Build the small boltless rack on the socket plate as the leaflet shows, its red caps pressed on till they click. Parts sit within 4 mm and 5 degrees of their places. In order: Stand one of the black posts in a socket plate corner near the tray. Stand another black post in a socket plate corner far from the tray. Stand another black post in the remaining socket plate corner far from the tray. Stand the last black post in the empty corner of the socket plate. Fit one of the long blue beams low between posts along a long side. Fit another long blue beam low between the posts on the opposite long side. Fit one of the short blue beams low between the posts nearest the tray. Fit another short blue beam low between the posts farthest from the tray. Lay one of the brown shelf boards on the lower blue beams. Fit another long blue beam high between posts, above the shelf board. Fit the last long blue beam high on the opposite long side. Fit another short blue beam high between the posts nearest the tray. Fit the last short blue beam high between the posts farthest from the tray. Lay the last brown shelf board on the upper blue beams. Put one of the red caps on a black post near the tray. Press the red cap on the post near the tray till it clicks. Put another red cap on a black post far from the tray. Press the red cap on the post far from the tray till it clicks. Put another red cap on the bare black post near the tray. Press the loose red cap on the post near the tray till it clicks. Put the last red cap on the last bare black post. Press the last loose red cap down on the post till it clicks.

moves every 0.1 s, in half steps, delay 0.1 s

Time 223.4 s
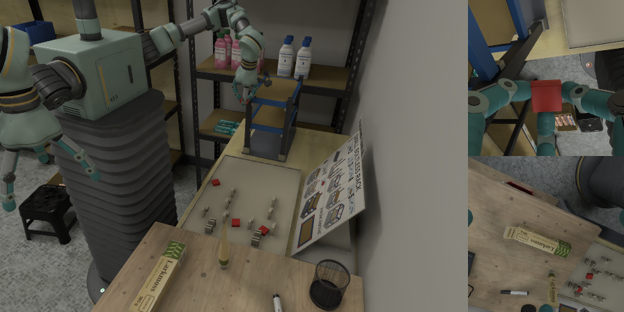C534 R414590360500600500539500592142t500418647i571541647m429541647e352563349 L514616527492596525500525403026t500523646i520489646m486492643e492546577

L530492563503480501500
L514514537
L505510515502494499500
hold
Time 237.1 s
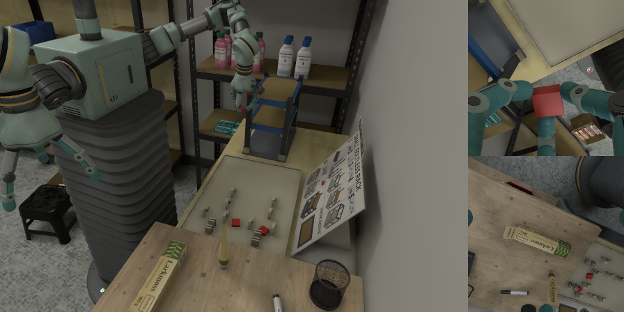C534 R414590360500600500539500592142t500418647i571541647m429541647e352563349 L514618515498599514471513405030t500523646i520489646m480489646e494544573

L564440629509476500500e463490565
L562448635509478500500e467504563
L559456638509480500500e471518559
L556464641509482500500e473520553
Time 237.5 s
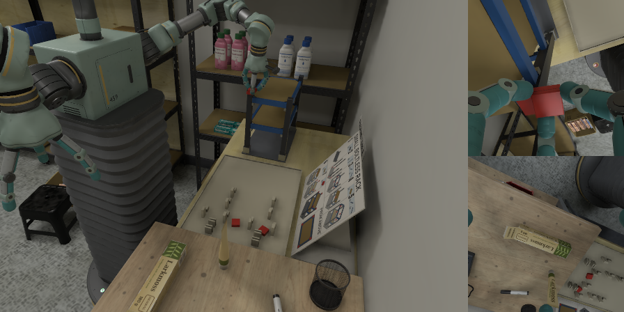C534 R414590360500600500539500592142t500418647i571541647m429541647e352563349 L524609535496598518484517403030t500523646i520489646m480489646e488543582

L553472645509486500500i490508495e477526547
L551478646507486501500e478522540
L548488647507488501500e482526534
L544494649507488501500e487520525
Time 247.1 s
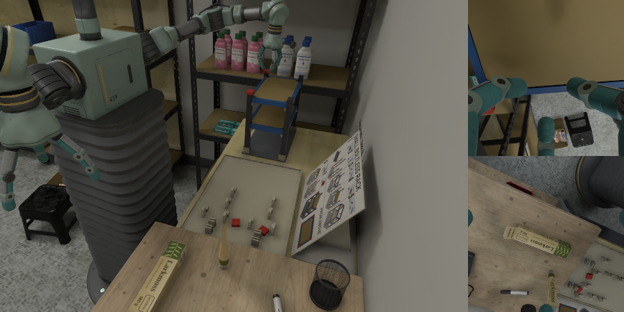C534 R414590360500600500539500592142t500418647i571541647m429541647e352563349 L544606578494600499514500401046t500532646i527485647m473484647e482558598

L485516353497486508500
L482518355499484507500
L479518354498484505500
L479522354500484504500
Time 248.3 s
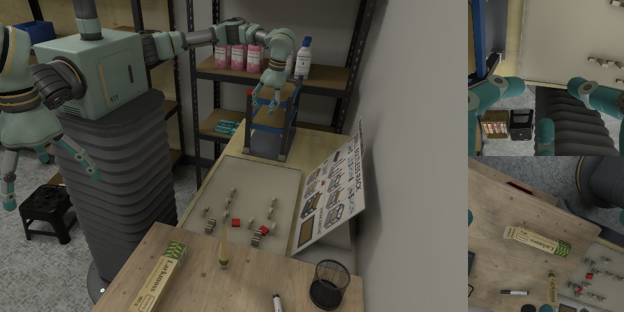C534 R414590360500600500539500592142t500418647i571541647m429541647e352563349 L534619503486599497540503409048t500532646i527484646m472484647e503564564

L461546367500484496500
L459548367500484496500
L456552371502482495500
L455554373502482495500
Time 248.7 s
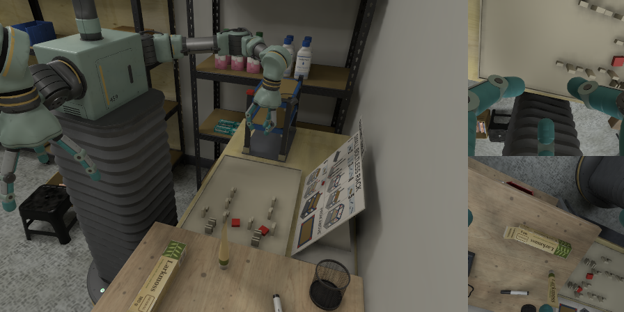C534 R414590360500600500539500592142t500418647i571541647m429541647e352563349 L526629475488599497551504414048t500532646i527484646m472484647e507572540

L454560376501482493500
L453566379501482493500
L451572384502482490500
L451578388502484490500
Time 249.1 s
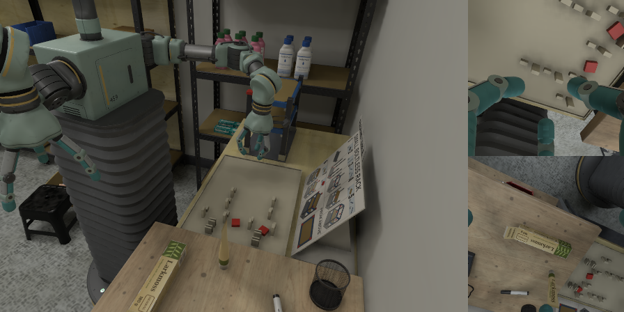C534 R414590360500600500539500592142t500418647i571541647m429541647e352563349 L518640452492600498560503420048t500532646i527484646m472484647e505580519

L450588397502484490500
L452598406500484491500
L456608421500486491500
L464612437499490494500
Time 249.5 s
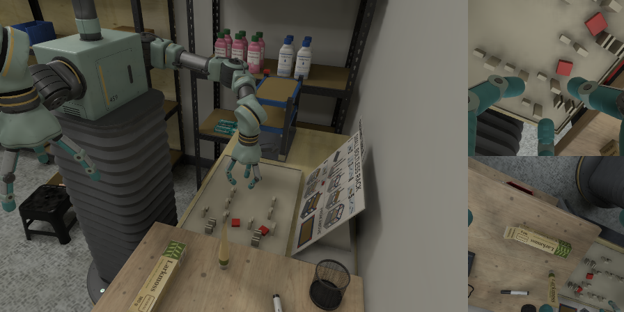C534 R414590360500600500539500592142t500418647i571541647m429541647e352563349 L510657433498600500568501427048t500532646i527484646m472484647e498591501

L477600462e454574446
L487578482
L496546495
hold
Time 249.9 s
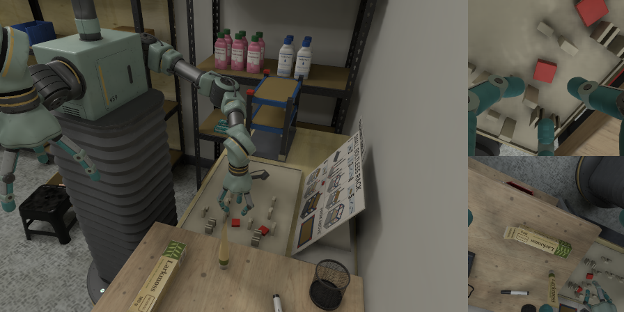C534 R414590360500600500539500592142t500418647i571541647m429541647e352562349 L506674425499600500571500429048t500532646i527484646m472484647e492602494

hold
L497496503
hold
L497498503
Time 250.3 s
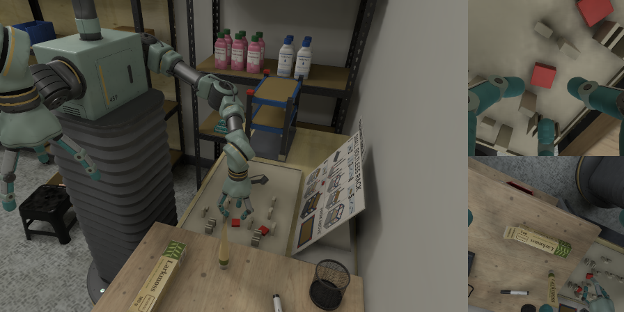C534 R414590360500600500539500592142t500418647i571541647m429541647e352563349 L506676425500600499571500429048t500532646i527484646m472484647e492602494

L498514505t500497499i495503499m505503499
L499530507t500498500i498501500m502501500
L498528505t500497500i496502499m504502499
L499516503t500500501i501499501m499500501
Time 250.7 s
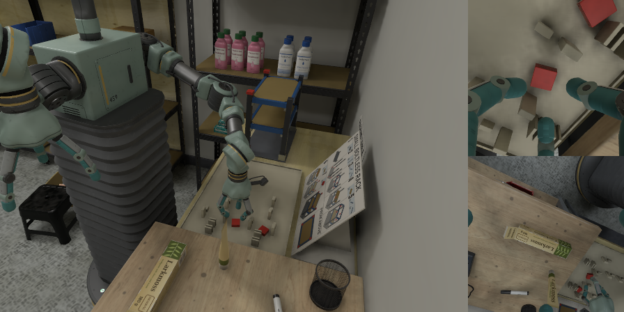C534 R414590360500600500539500592142t500418647i571541647m429541647e352563349 L506678426500600499571500429043t500530646i525486646m475485646e491604494

L499518503m499500500
L499532503
L497542503
L499540503
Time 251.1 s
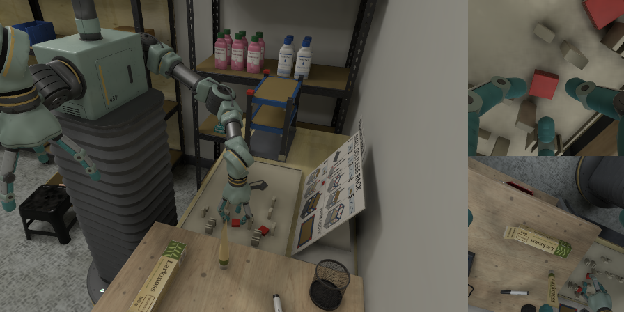C534 R414590360500600500539500592142t500418647i571541647m429541647e352563349 L506684426500600499571500429044t500530647i526485647m474485646e489608492

L497524503
L497510503
hold
Lt500495500i496503500m503501501
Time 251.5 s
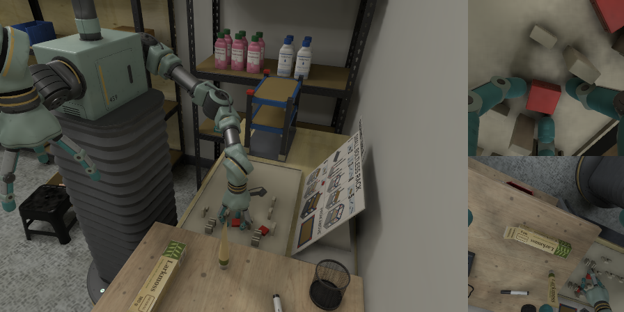C534 R414590360500600500539500592142t500418647i571541647m429541647e352563349 L506689426500600499570500429044t500530647i526485647m474485646e488610492

Lt500488500i490506500m510505501
Lm510506500
Lt500497499i495503498m505503498
Lt500496497i492506495m505503496
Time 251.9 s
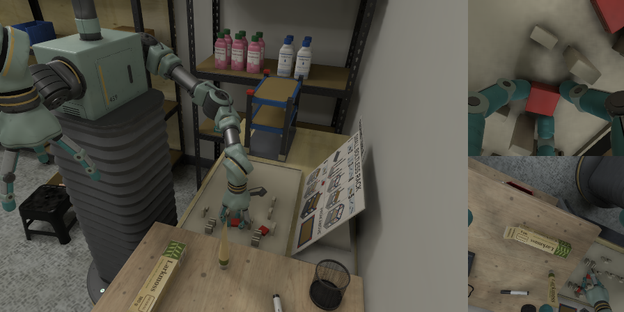C534 R414590360500600500539500592142t500418647i571541647m429541647e352563349 L506689426500600499570500429031t500523648i521487648m480489648e488610492

Lt500495496
Lm504501498
Li494505497
Li494506497
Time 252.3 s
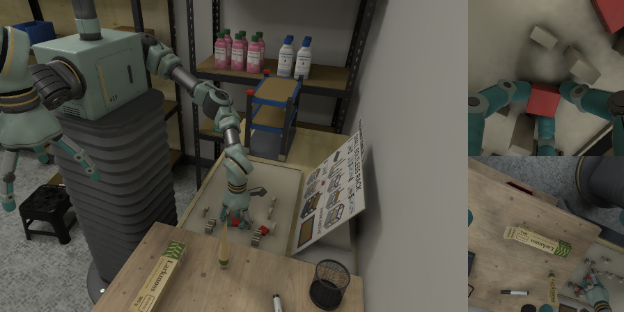C534 R414590360500600500539500592142t500418647i571541647m429541647e352563349 L506689426500600499570500429030t500524646i520488646m480489646e488610492

hold
hold
hold
hold
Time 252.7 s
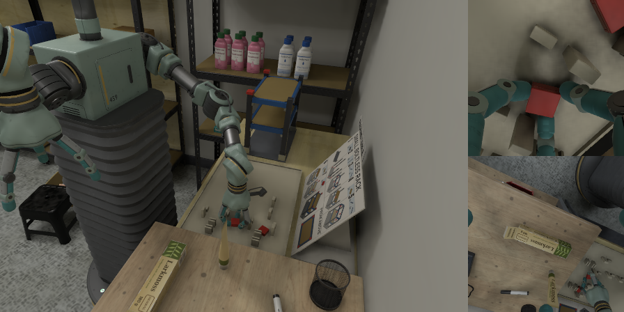C534 R414590360500600500539500592142t500418647i571541647m429541647e352563349 L506689426500600499570500429030t500523646i520488646m481489646e488610492

L501496506
hold
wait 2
L498468505i494507497
L498440505
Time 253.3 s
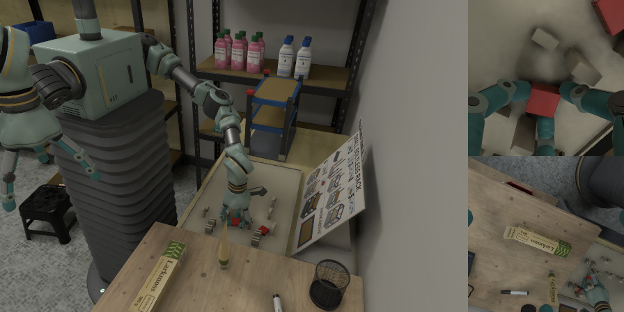C534 R414590360500600500539500592142t500418647i571541647m429541647e352563349 L507689426500600499571500429030t500523646i520488646m481489646e488610492

L504408514
L508396529502500499500
L524392559505506496500
L536398587508512494500
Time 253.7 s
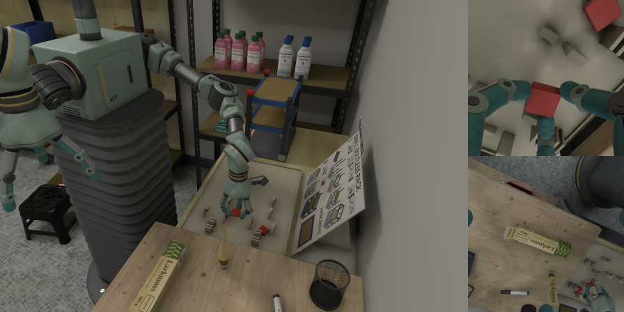C534 R414590360500600500539500592142t500418647i571541647m429541647e352563349 L508673429501600500570499429030t500524646i521488646m481489646e496599499

L549408610510516493500t500493498i492508496m504503499
L552414617510516493500t500492497i491509495m505504498
L555420620510516493500i490509495m506504498e535436594
L555422620510514493500e527440591
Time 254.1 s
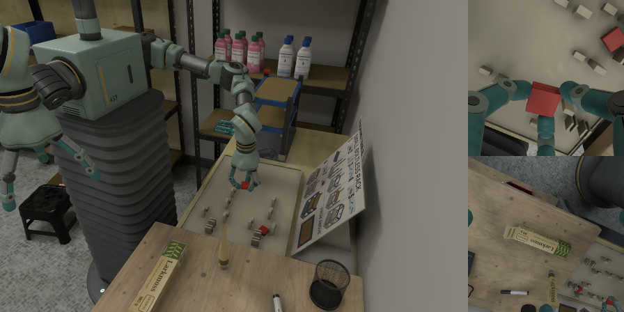C534 R414590360500600500539500592142t500418647i571541647m429541647e352563349 L516657447506600505564500423030t500524646i521489646m481489646e504585516

L556424622510514493500t500491497e520442594
L556424622509514491500t500494498i494507497m501501500
L556424622509514491500
L556426622509514491500
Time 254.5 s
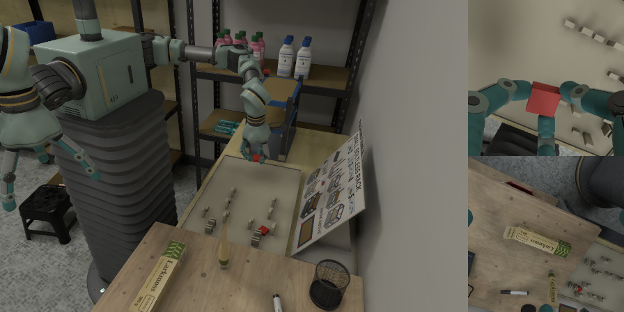C534 R414590360500600500539500592142t500418647i571541647m429541647e352563349 L527644469511599510556502417030t500524646i521489646m480489646e507574535

L558424621508512492500m502501499
L560424620506512493500
L559422618506510493500
L559422618506510493500
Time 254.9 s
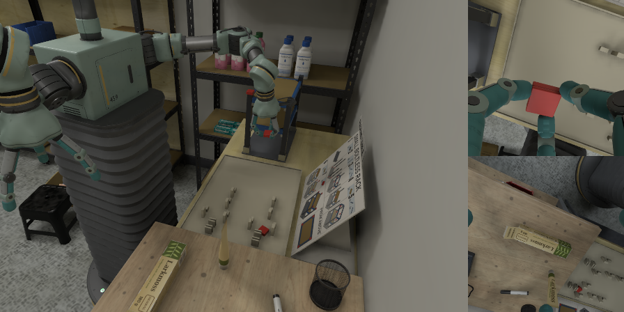C534 R414590360500600500539500592142t500418647i571541647m429541647e352563349 L538631490517598513550503413031t500524646i521489646m480489646e505564552

L561422617504508494500
L561422617503506492500
L562424615501504493500t500493497i493507496m503502498
L559432609500504491500
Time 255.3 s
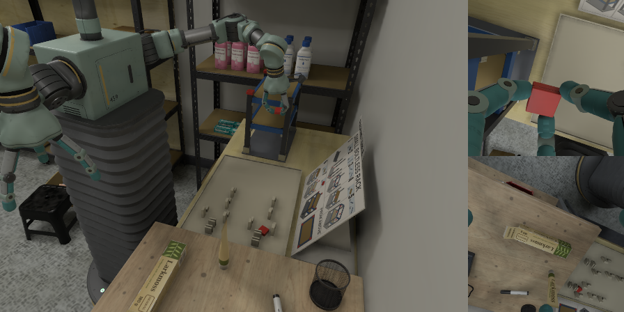C534 R414590360500600500539500592142t500418647i571541647m429541647e352563349 L549617511522597514546503411031t500524646i521489646m480489646e500556566

L549460590t500492497
L536488567499502494500i492508496
L519504538
L507502516500500496500
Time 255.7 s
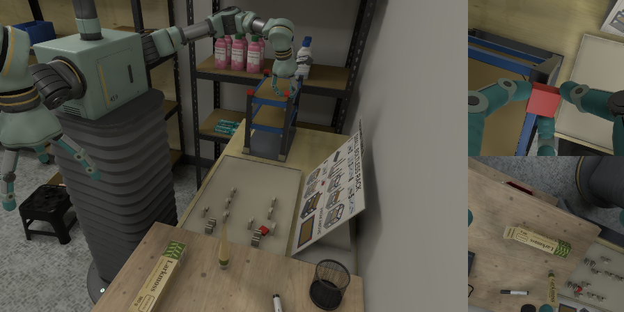C534 R414590360500600500539500592142t500418647i571541647m429541647e352563349 L557610525525596513544501410030t500524646i521489646m480489645e498555572

hold
hold
hold
hold
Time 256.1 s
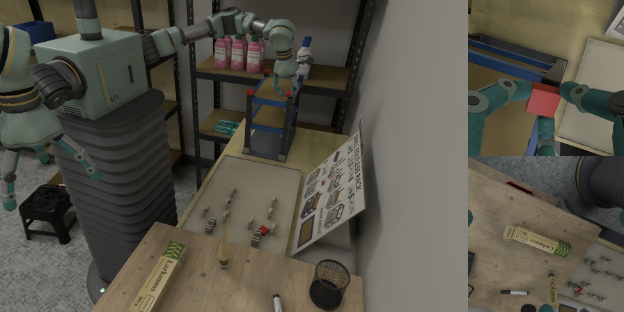C534 R414590360500600500539500592142t500418647i571541647m429541647e352563349 L558611527527595513544500410030t500524646i521489646m480489645e497555574

hold
L498498501
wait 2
L498508495504500500500
L497516488509498500500
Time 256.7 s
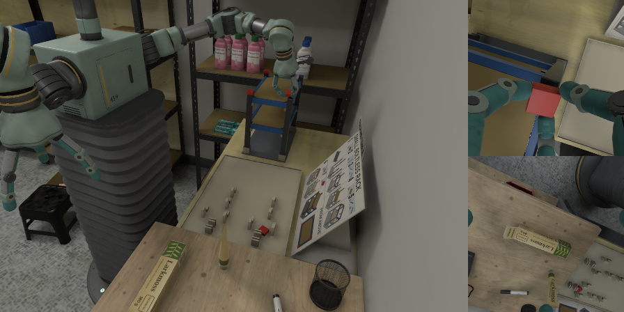C534 R414590360500600500539500592142t500418647i571541647m429541647e352563349 L558611527527595514544501410030t500524646i521489646m480489645e497555573

L500520489
L502514495
L506506504
L508500508
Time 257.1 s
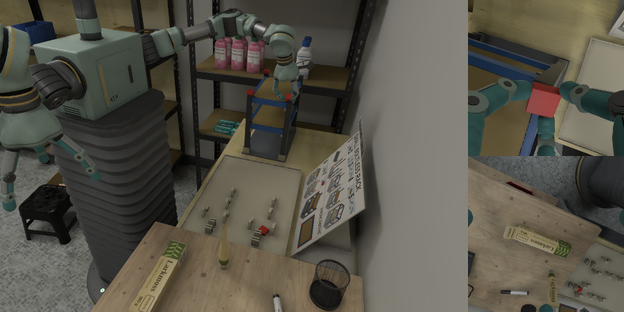C534 R414590360500600500539500592142t500418647i571541647m429541647e352563349 L559614525526595517545504411030t500523646i521489646m480489645e499556570

L509500509497500503500
L509502509495500509500
L509502509491500519500
L510504509488500527500t500491496i491509495m503503499
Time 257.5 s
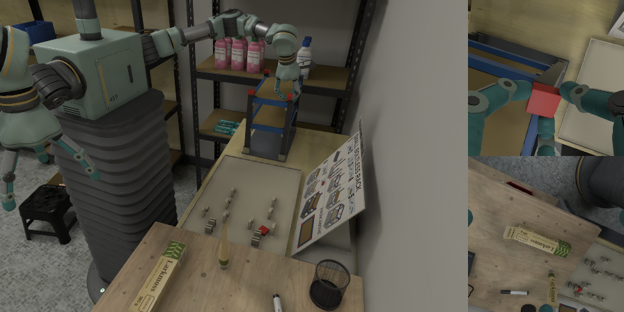C534 R413590360500600500539500592142t500418647i571541647m429541647e352563349 L560614526522597515545504411030t500523646i520489646m480489645e499557569

L510506509485500535500m504504499
L510508507484500533500
L503510507487500525500t500492497m505504498
L497510503491500515500
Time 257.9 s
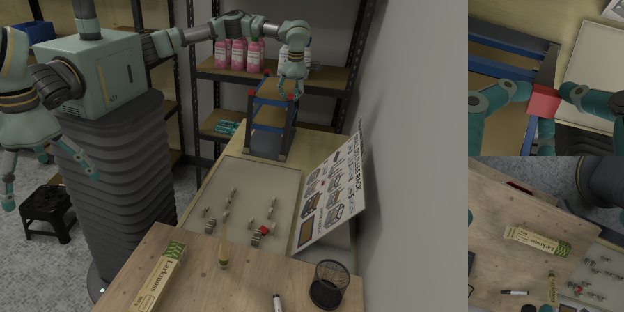C534 R413590360500600500539500592142t500418647i571541647m429541647e352563349 L561614526503600506544504410030t500523645i519489645m479488646e501557563

L492510501
L488510499
Lt500492497i496503499m508506497
hold
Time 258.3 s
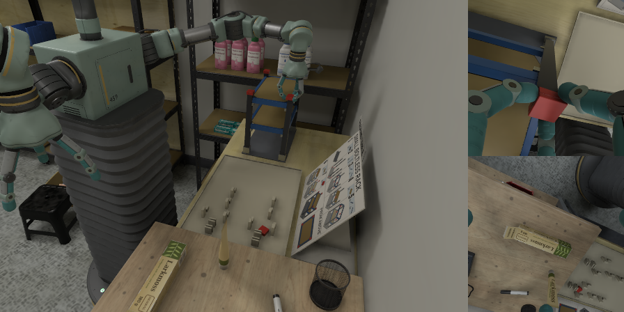C534 R414590360500600500539500592142t500418647i571541647m429541647e352563349 L560615526500600504544503410027t500522645i517493643m478488646e501558564

hold
L496506502501500502500i496502499m509508496
hold
hold
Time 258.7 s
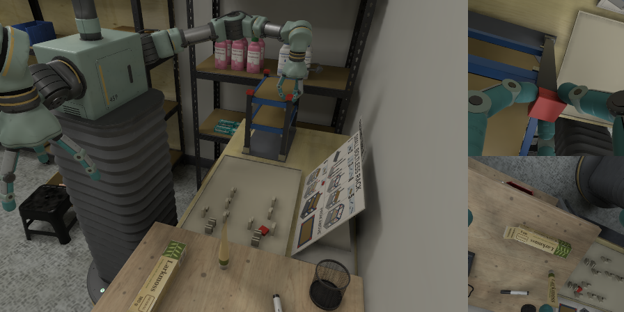C534 R414590360500600500539500592142t500418647i571541647m429541647e352563349 L560615526500600504544504410027t500521645i517492644m478488646e502558563

L496490502
L498478501499498498500i495501499m509509496
L496476502499492494500
L495482502501482487500
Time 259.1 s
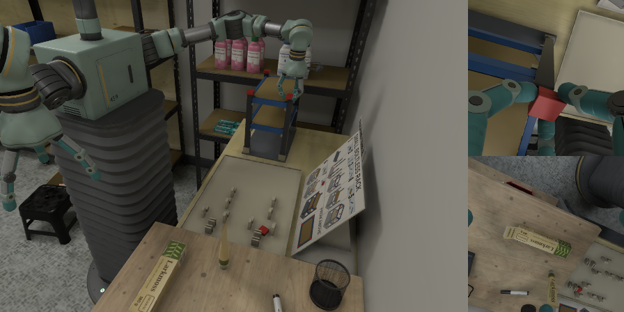C534 R414590360500600500539500592142t500418647i571541647m429541647e352563349 L560614526500600504545504411028t500522645i517492645m478488646e501557563

L491492504502478484500t500494498i497500499m507508496
L493496503502478484500t500496499i499499500m506507497
L495498502500486491500
hold
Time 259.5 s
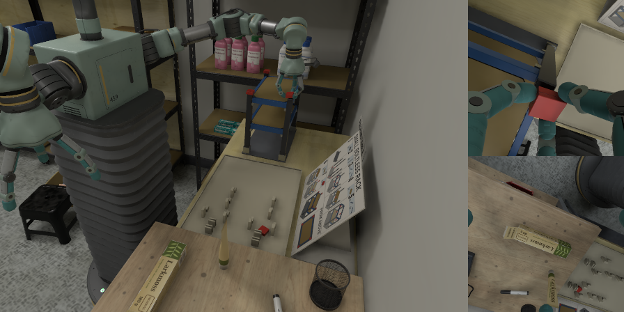C534 R413590360500600500539500592142t500418647i571541647m429541647e352563349 L560612526509599506556500417029t500522646i517491645m478488646e500556568

L498498501500498500500
L498498501
hold
hold
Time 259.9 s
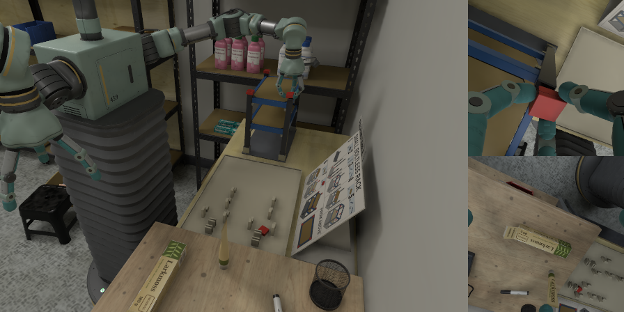C534 R414590360500600500539500592142t500418647i571541647m429541647e352563349 L560612526509599506557500418029t500522646i517490645m478488646e500556568

L495502504505502496500
L494508507507502490500
L496510506
L498510505i499499500m507507496
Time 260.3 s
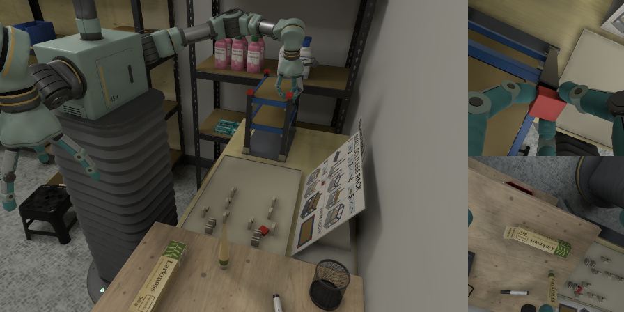C534 R414590360500600500539500592142t500418647i571541647m429541647e352563349 L559614526513599509556500417029t500522646i517490645m478488646e499557569

L504506505
L508502508
L510500507499502503500
L508500508497502508500
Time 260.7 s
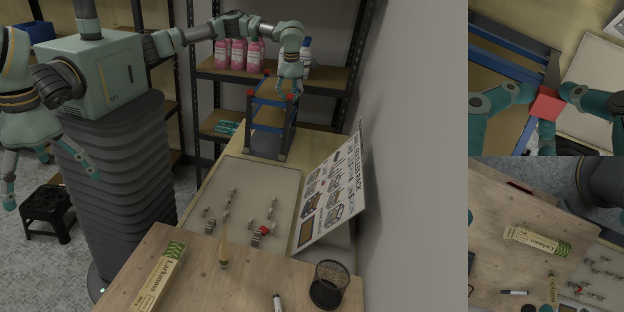C534 R414590360500600500539500592142t500418647i571541647m429541647e352563349 L561615527513599509556500417029t500523646i517489645m478489646e500558569

L508502508493500518500
L508504508488500527500
L510506507484500533500i497503498m507505497
L507506506484500533500
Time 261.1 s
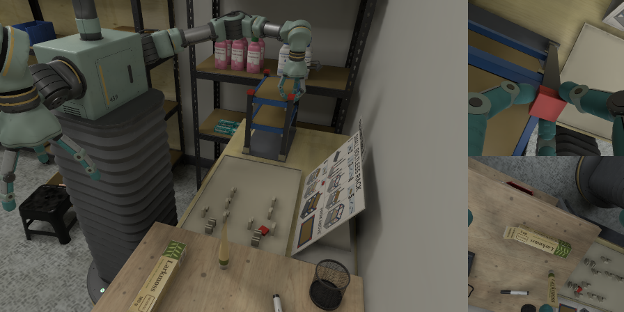C534 R414590360500600500539500592142t500418647i571541647m429541647e352563349 L562616528498600503556503417028t500523646i516490645m478489646e502558563

L503504503486500524500i499502499m506505498
L496502502492500512500
L491500500
L487498499
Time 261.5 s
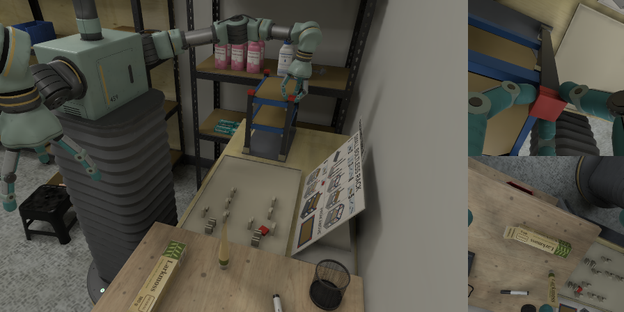C534 R414590360500600500539500592142t500418647i571541647m429541647e352563349 L562617528487599496555504417028t500523646i516490645m478488646e504560557

L488498499500500500500
hold
Li498500499
hold
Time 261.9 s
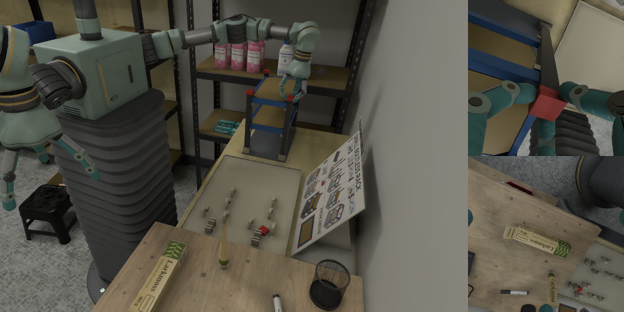C534 R414590360500600500539500592142t500418647i571541647m429541647e352563349 L561616527487599496555504417028t500523646i517490645m478488646e504560557

hold
Lt500496499m505504498
Lt500499499i500501500m502502499
Lt500501500i501500500m499500500
Lt500502500i502499500m498499500
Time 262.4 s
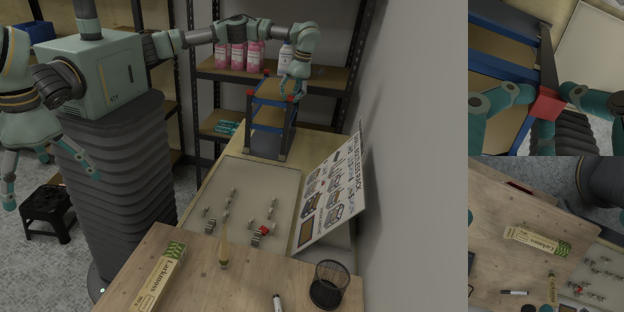C534 R414590360500600500539500592142t500418647i571541647m429541647e352563349 L561616527487599497555504417029t500523646i517490644m478488646e504560557

Lt500503500i503498500m497499500
L496498502t500504500i504498500m497498500
hold
Lt500503500i504498501m499499500
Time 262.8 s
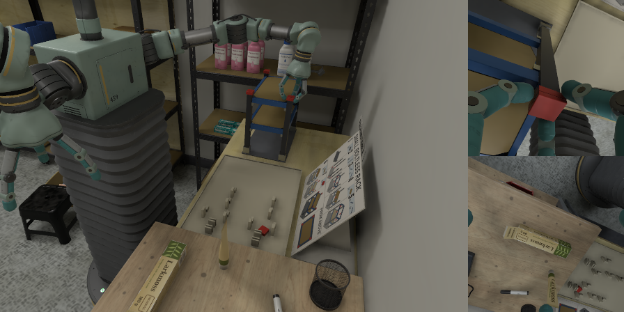C534 R414590360500600500539500592142t500418647i571541647m429541647e352563349 L561617527487599497555504417036t500527646i520488644m475486646e504560557

Li504498501
L496496502i504498502
L496492502i503498501
L496474502t500501501i502499501
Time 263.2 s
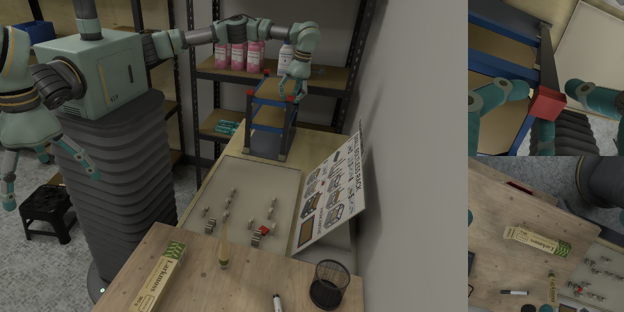C534 R414590360500600500539500592142t500418647i571541647m429541647e352563349 L561616527487599497555504417041t500529646i524486646m474486646e503559558

L496458502499500498500t500497500i498502500m503502500
L492464501503498488500t500489500i491506500m510506500
L487482501507498475500t500488500i490506500
L487496501507498475500t500489500i490505500m511506500
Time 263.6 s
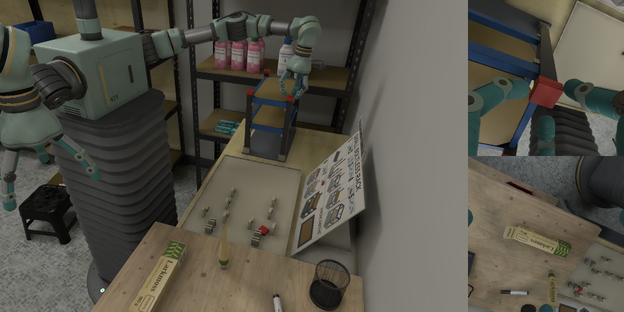C534 R414590360500600500539500592142t500418647i571541647m429541647e352563349 L561611527491600498556503417031t500523646i521488646m479488647e502556562

Lt500498500i498501499m503501499
L496498502500500496500t500492497i489506495m512506495
Lt500496500i496502500m504502500
Li498501501m502501501
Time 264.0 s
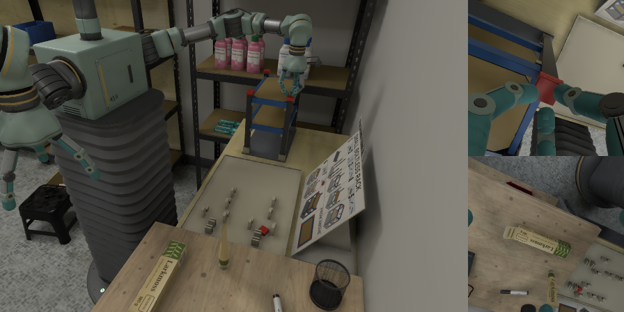C534 R413590360500600500539500592142t500418647i571541647m429541647e352563349 L560611527500600500556500417011t500514645i512493644m489494645e501556566

Lt500499502i500500503m499500503
Lt500494497i493504496m507504496
Lt500499500i499501500m500501500
Lm499500500
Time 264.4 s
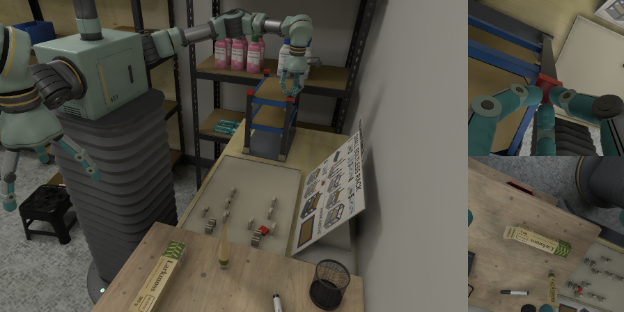C534 R414590360500600500539500592142t500418647i571541647m429541647e352563349 L560611527500600500556500417002t500510645i508495645m492496645e500556566

L497496503t500503502m497498502
hold
Li501499501
hold
hold
